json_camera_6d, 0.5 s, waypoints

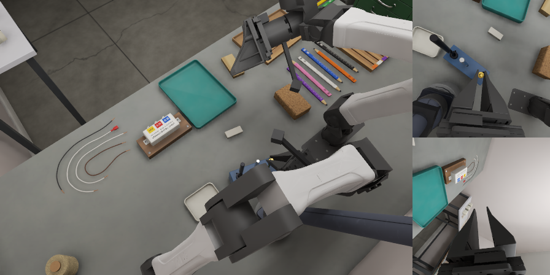R 69 -155 692, -91 38 14, -8 18 -98, 23. L 159 54 707, -40 3 91, 68 -66 32, 12. Camera 1557, -3 -44 -90
{"right": {"position": [0.069, -0.155, 0.692], "rotation": [0.396, 0.908, 0.136, -0.078, 0.181, -0.980], "gripper": 0.023}, "left": {"position": [0.159, 0.054, 0.707], "rotation": [-0.616, -0.748, -0.246, 0.676, -0.663, 0.321], "gripper": 0.012}}

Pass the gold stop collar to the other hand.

{"right": {"position": [0.069, -0.155, 0.692], "rotation": [0.399, 0.907, 0.135, -0.078, 0.181, -0.980], "gripper": 0.023}, "left": {"position": [0.160, 0.067, 0.734], "rotation": [-0.683, -0.681, -0.264, 0.588, -0.727, 0.354], "gripper": 0.010}}
